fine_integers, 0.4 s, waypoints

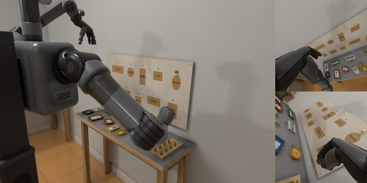R 581 -354 154, 60 -7 -80, 71 52 48, 0, tips 16 39 122, 24 56 125, 6 56 124, -14 43 56. L 503 168 585, 0 0 -100, -100 0 0, 96, tips 17 13 122, 29 -106 123, 6 -107 125, -18 -107 121. Base. Camera -380 -667 596, 85 46 -26, 48 -88 2
58124,-35383,15400,12622,21905,3340,4,1637,3941,12231,2431,5609,12452,560,5581,12433,-1354,4256,5603,50307,16841,58475,22209,-22207,-11,9600,1691,1266,12196,2906,-10597,12349,560,-10689,12459,-1799,-10703,12099,0,0,0

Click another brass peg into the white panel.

60281,-33062,19749,10189,18296,4124,0,2328,7707,9952,2231,3320,11261,560,3484,11137,-1343,4260,5595,50347,16865,58451,22214,-22210,-3,9600,1691,1266,12195,2906,-10597,12349,560,-10689,12459,-1799,-10703,12099,-3,-1,3
